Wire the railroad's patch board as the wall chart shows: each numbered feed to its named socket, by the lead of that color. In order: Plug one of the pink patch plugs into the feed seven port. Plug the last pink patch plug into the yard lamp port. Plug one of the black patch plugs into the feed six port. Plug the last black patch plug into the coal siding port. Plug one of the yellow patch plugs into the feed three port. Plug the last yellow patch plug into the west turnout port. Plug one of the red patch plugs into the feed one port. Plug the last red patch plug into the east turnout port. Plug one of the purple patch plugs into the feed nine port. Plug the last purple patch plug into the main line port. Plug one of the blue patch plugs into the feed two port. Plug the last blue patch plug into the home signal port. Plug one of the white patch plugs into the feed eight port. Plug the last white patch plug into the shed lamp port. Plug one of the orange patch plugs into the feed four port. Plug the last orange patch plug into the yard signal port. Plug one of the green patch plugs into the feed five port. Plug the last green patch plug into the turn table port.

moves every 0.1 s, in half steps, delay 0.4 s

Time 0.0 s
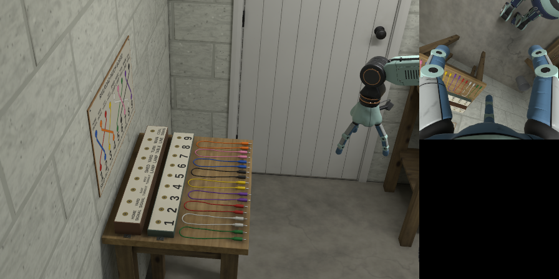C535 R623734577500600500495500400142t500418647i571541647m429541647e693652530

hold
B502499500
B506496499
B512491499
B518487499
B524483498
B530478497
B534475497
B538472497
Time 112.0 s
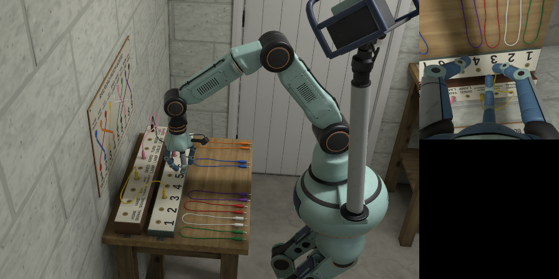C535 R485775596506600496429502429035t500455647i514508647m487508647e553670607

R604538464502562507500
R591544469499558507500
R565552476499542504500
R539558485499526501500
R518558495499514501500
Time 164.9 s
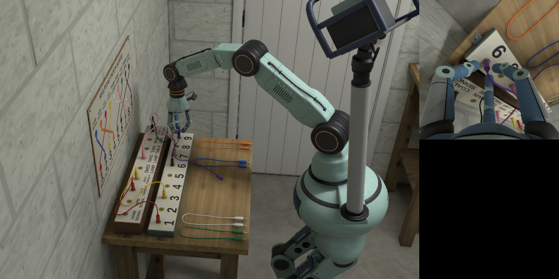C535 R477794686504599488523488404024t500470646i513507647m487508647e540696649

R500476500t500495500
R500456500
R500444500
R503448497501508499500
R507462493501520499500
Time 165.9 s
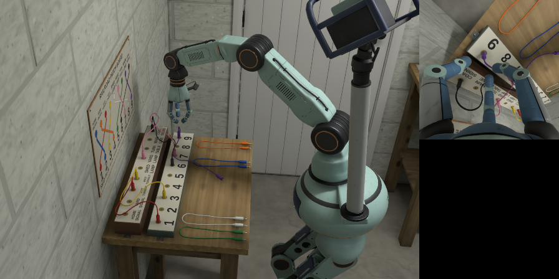C535 R478780685503599489513489401034t500455647i513507647m487508647e543690647

R541508437506578491500
R543508436506576491500
R544508437506576491500
R544508434507576493500
R544508434507574496500
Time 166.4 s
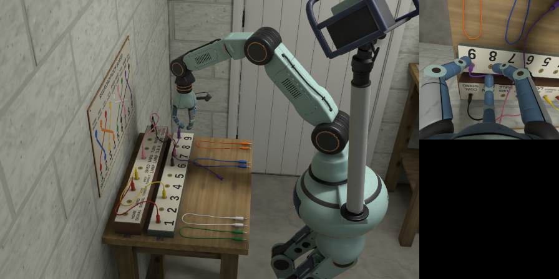C535 R486781673504600493447496416034t500455647i513507647m487508647e548680640

R544508434507574496500
R546508433507576496500
R544508434506574497500
R544506437506572500500
R540506441506574503500
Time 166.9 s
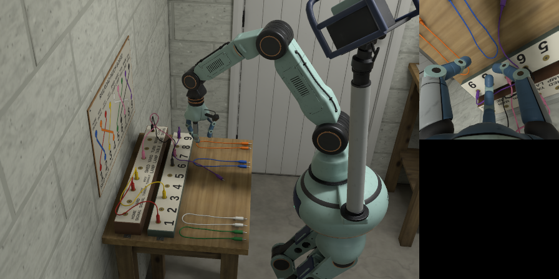C535 R498784655505600496405504470034t500455647i513507647m487508647e556671630

R536508448504576504500
R529514459504574504500
R521522467503568506500
R512536479501548504500
R507546487500530503500
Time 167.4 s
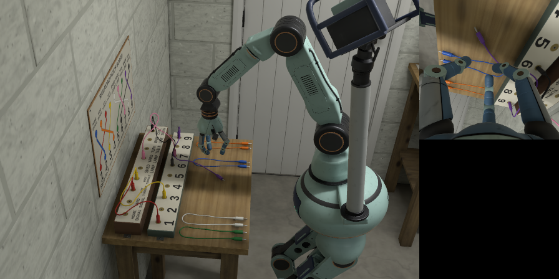C535 R509786638503600499408504538034t500455647i513507647m487508647e565663621

R504550496
R504548501500504500500
R504536504500502500500
R504522504500502500500
R503510503
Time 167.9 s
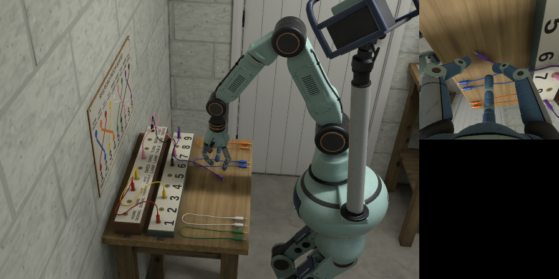C535 R513795632500600501435499576034t500455647i514507647m487508647e565663618

hold
hold
R500510503
R500520503
R499524501500498500500
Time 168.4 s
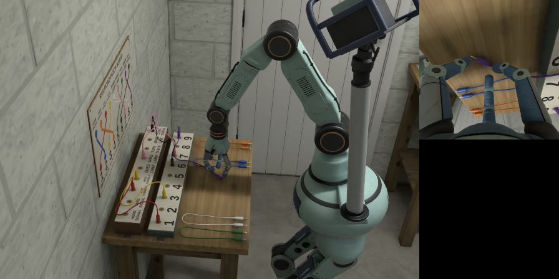C535 R514802633500600501436499577034t500455647i514507647m487508647e560666620

R500524500
R500518500
R500512500
hold
hold
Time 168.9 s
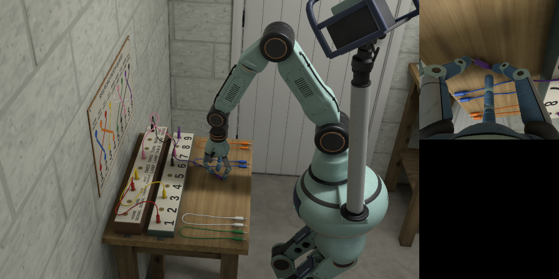C535 R514806633500600501435499576034t500455647i514507647m487508647e557668621

hold
hold
hold
R500502500
hold
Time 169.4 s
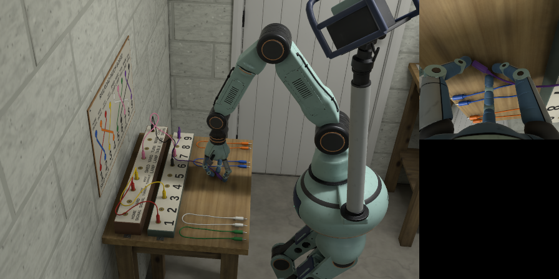C535 R514808633500600501435499576034t500455647i514507647m487508647e555670621

R500502500
hold
Rt500499499
hold
Rt500499499i497499500m503498500
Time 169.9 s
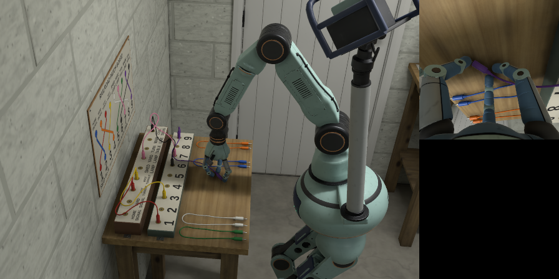C535 R514808633500600501435499576034t500455647i514507647m487508647e555670621

Rt500500499
Rt500500501i496498500
Ri496498499m504498499
Ri496497499m504498499
Rt500501500i496497498m504498499
Rt500502500m503498499
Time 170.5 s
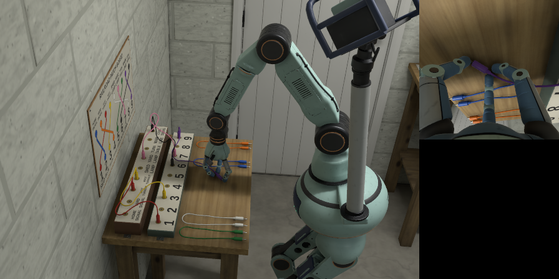C535 R514808633500600501435499576033t500454646i512507647m488507647e555670621

hold
Rt500502500i498499500
Ri497499499m502499499
Ri496499499
Rt500501499i498500499
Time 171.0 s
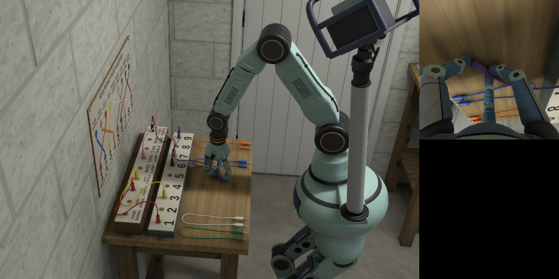C535 R514808633500600501435499576025t500455647i507504646m493504646e555670621

Rt500500499i499500500m501500500
Rt500499499i500500499
Rt500498500i500500499
Ri500500499
Rt500499501i500500501
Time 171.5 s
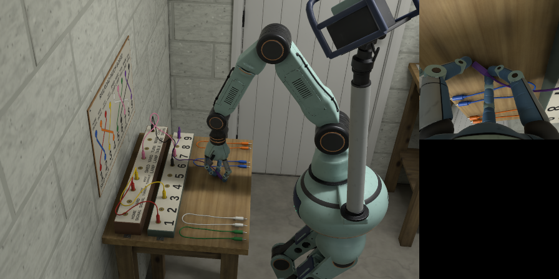C535 R514808633500600501435499576022t500456646i505503646m494503645e555670621

R500500500499500499500t500500501i500500501
R499500501487500487500
R500500503474500478500
R497500503467500474500
R497500503467500474500
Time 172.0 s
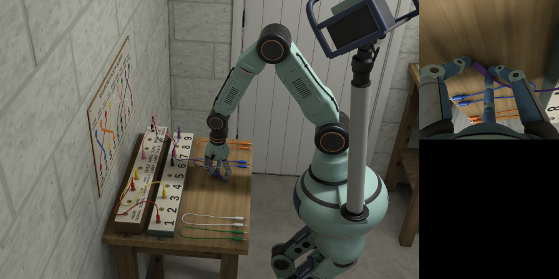C535 R514808633500600501435499576023t500455646i506503645m495503645e555670621

R499500501468500472500
R499500501468500472500
R497500503468500472500
R499502504467500471500
R499502501467500471500
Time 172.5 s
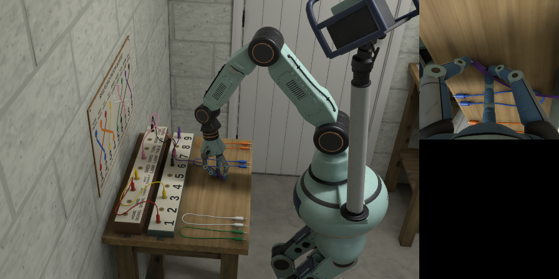C535 R514808633515597482437524574023t500455647i506503646m495503645e548676628

R499502501470500474500
R499502501481500485500
hold
R501498499499502499500
hold
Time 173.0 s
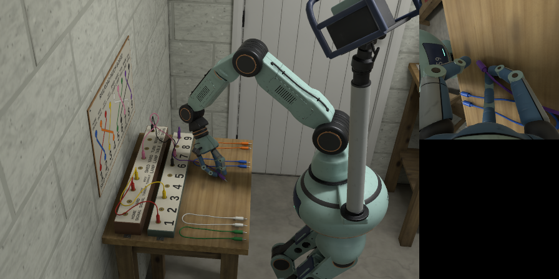C535 R514807633541578452450563559022t500455647i506503646m495503645e538692638

R500500500500500500500
Rt500508500
Rt500503502
Rt500503502
Rt500503502
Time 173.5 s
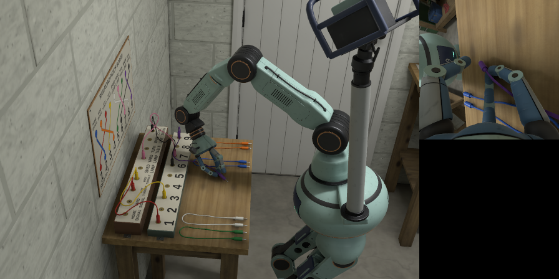C535 R514807633546570445455571554022t500455647i506503646m495503645e535697641

Rt500503502
Rt500504502
Rt500504501
Rt500506500
Rt500507500
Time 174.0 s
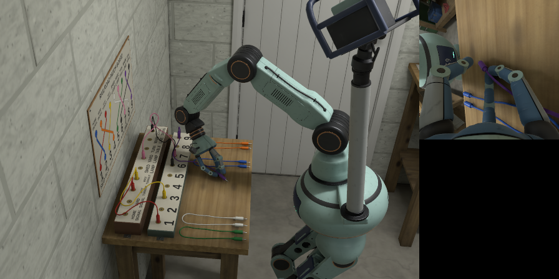C535 R514807633546570445455571553019t500460649i506503646m495503645e535697641

Rt500507500
Rt500507500
Rt500508499
Rt500508499
Rt500508498
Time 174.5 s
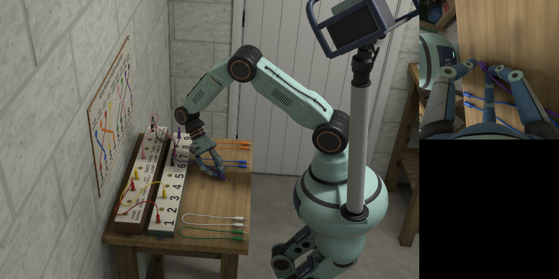C535 R514807633546570445455571553014t500468650i506503646m495503645e535697641

R500496500t500508498
R500490500t500508498
R500482500t500508498i500499499m499499500
R500474500t500508498
R500468500t500509497m499498499
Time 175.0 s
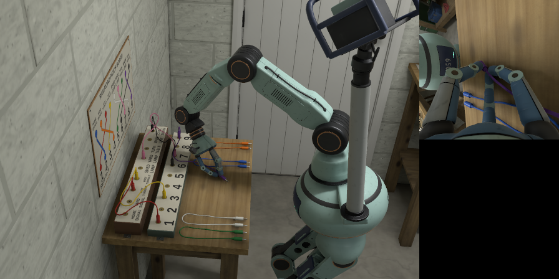C535 R514807633546570445455571553006t500479649i506503646m495503645e535697641

R500466500t500509497i499498499m500497499
R500470500t500510496i499497499m501496499
R500478500t500511495i498495498m502495498
R500488500t500511494i498494498m503494498
Ri498493498
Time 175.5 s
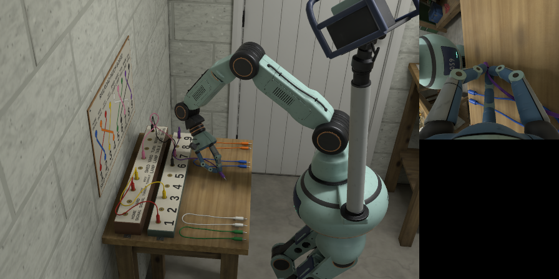C535 R514802632546570446454571554002t500487648i506504646m494504646e537694640

hold
hold
R500490500
R499474501
R492450506504500501500
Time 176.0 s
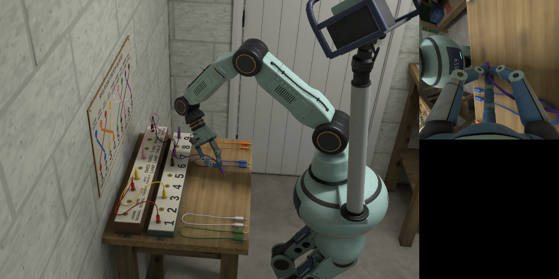C535 R514797633546570445454571554001t500489647i506504646m494504646e539691639

R479428513509502503500
R455414526517506508500
R430412541529508514500
R409428551536512518500
R395448557537516522500
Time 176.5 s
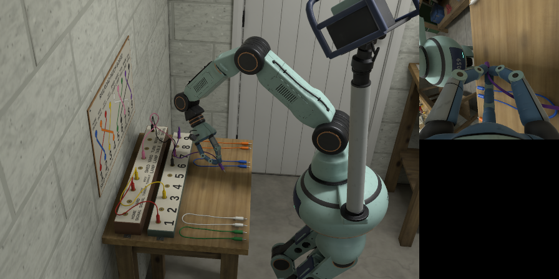C535 R513791633545571446454570554001t500489647i506504646m494504646e541687638

R392470560536518523500
R394484561533520524500
R394490561531520522500
R392496560530522524500
R389500560529522525500
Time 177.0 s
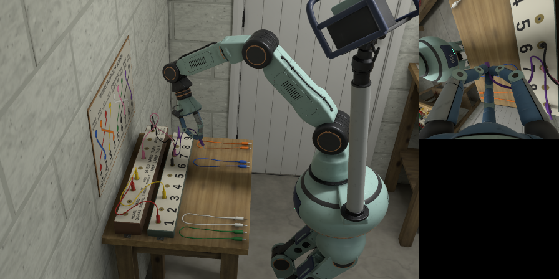C535 R493771645530588464453547575001t500489647i506504646m494504646e546681634

R395502560526522525500
R408508552522520524500
R427518541519518521500
R452534526512512514500
R473546513506506508500
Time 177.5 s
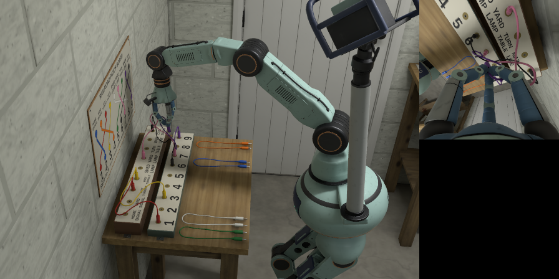C535 R464768662507599488463514592001t500489647i506504646m494504646e538691637

R492554506
R501552504
R504540504501502501500
R503524506
R503510503
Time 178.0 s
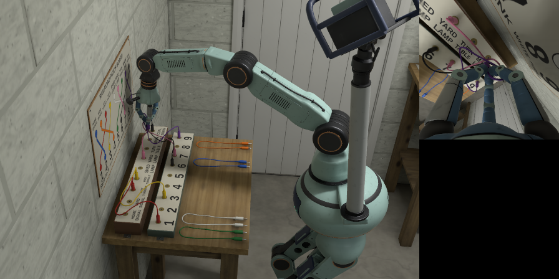C535 R447773672492600501475497597001t500489648i506504646m494504646e531702639

R501504501
hold
hold
hold
R500490500
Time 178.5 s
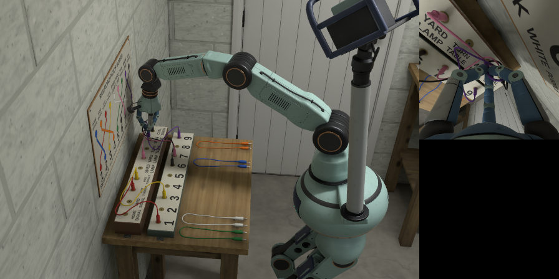C535 R447783673491600502476496597001t500489647i506504646m494504646e531703639

R500478500
R500460500500496500500
R500448500501490499500
R501452501503474497500
R501464501504454496500
R503480500503438494500
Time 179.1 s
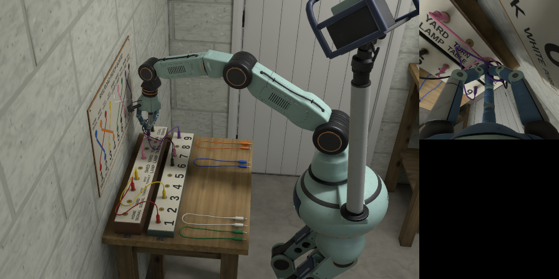C535 R447781673491600502476496597001t500489647i506504646m494504646e531702639

R504490499503428494500
R506496500503422494500
R506496500503422494500
R506496500503422494500
R507494501503422494500
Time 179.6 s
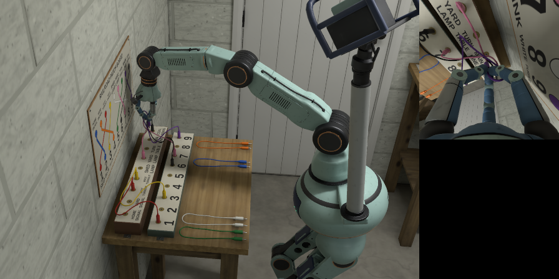C535 R447770674492600502452494588001t500489647i506504646m494504646e532702639

R508494500503422494500
R508494500500422494500
R508494500500422494500
R507494501499422496500
R508494500497422494500
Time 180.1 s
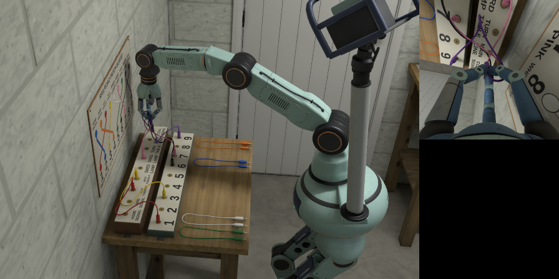C535 R449769673497600500404497527001t500489647i506504646m494504646e531704640

R508494500497422494500
R507494498497422494500
R508494500496422496500
R508494500494422497500
R508494500494422497500
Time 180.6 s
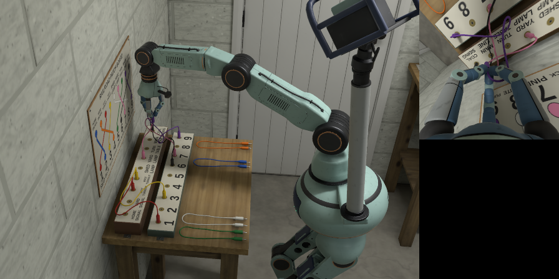C535 R452767673502600499411501455001t500489647i506504646m494504646e530706640

R506496500494422497500
R504496499493424496500
R504498499493426496500
R503498500493430499500
R503498500496448499500
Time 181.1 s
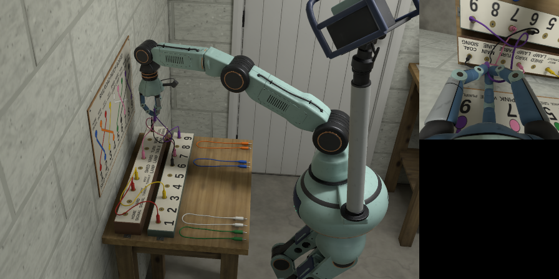C535 R454765673507600498464501407001t500489647i506504646m494504646e530707641

R503498500497468500500
R500500500497486500500
hold
hold
R500498500500500500500
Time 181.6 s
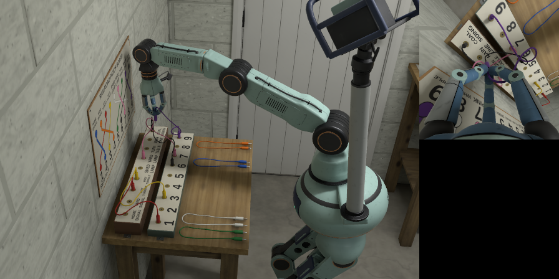C535 R455764673510599498526495404001t500489647i506504646m494504646e528711642

hold
B501500500
B508500500
B517500500
B522500501
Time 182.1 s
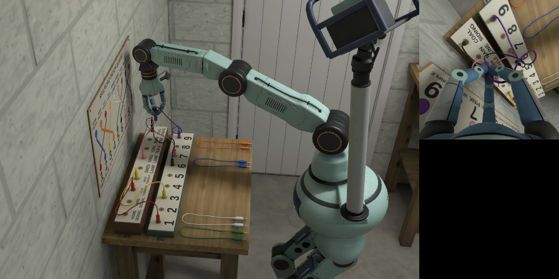C535 R455764673511599497532494406001t500489647i506504646m494504646e528712642

B516500501
hold
hold
B495500500
B490500500
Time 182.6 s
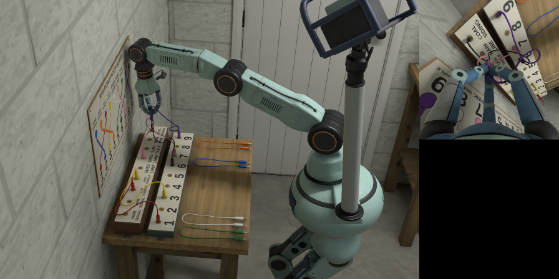C535 R449764674510599497532494406001t500489647i506504646m494504646e522712642

hold
hold
hold
hold
hold
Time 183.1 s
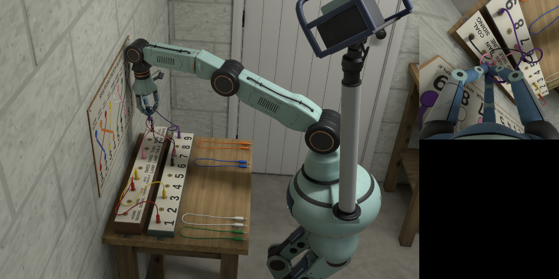C535 R449765674511599497532493406001t500489647i506504646m494504646e523712642

hold
hold
hold
hold
hold
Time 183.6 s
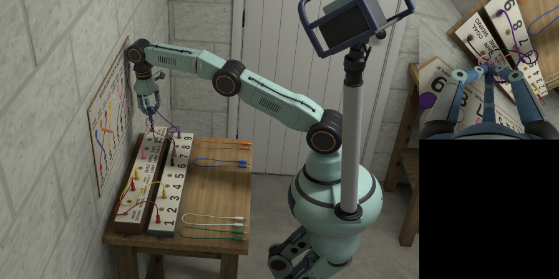C535 R450764674511599497532494406001t500489647i506504646m494504646e523712642

hold
hold
hold
hold
hold
